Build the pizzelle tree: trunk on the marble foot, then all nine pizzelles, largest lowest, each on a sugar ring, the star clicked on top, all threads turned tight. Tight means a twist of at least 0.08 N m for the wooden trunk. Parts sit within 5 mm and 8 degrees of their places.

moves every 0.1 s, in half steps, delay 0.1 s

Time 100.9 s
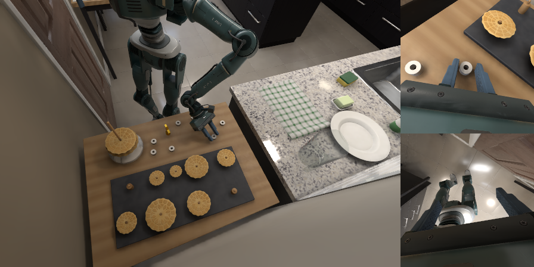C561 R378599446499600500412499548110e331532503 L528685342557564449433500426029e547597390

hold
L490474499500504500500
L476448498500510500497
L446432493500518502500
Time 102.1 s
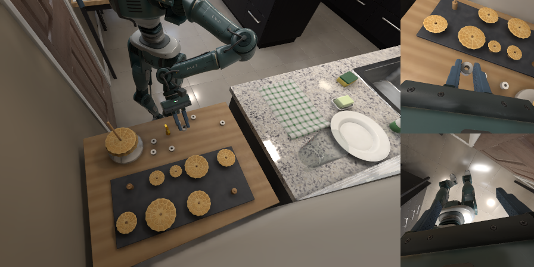C561 R378599446499600500412499548110e331532503 L490657338532564430409500459024e543596385

L391446489500534500500e454496459
L391446489500532500500e454494459
L391446489500532502500
L391446489500532502500
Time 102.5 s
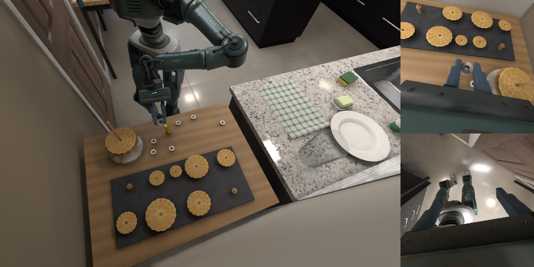C561 R378599446499600500412499548110e332532503 L468645336514564425402501482024e533596377

L390446491500534500500
L390446493500534500500
L392448491500532502500
L408458493500526502500
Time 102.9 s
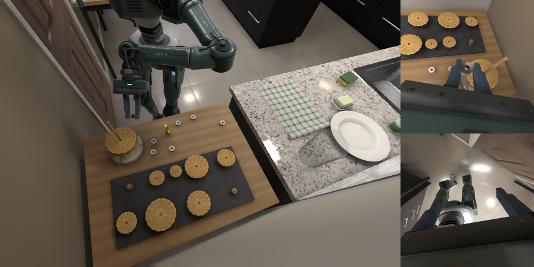C561 R378599446499600500412499548110e332532503 L445634334496564423400501505024e522594369

L428468495500520500500
L460482498500512500500
hold
hold
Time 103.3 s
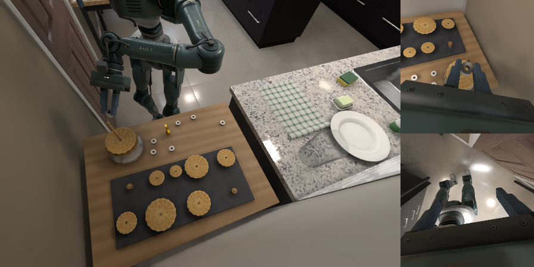C561 R378599446499600500412499548110e332532503 L430627333485564425402501520024e513592365

hold
hold
hold
L502502500
hold
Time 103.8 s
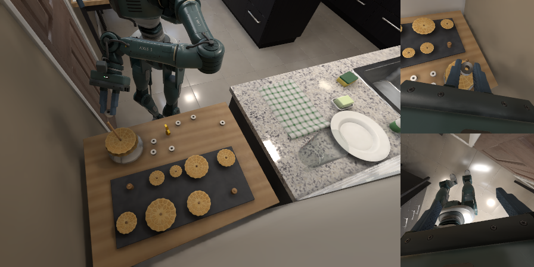C561 R378599446499600500412499548110e331532503 L430627333485564425402500520024e513592365

L500502500
hold
hold
hold
L496500481
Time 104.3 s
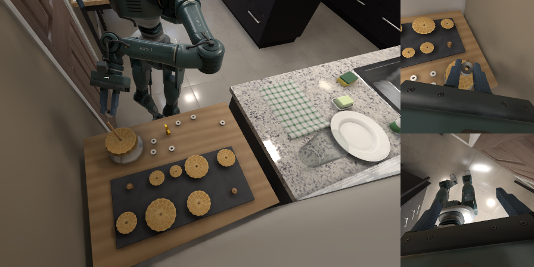C561 R378599446499600500412499548110e331532503 L430627333485564425402500520024e513592365

L491502465
L491502465e494494497
L494504477e498492498
L497512490
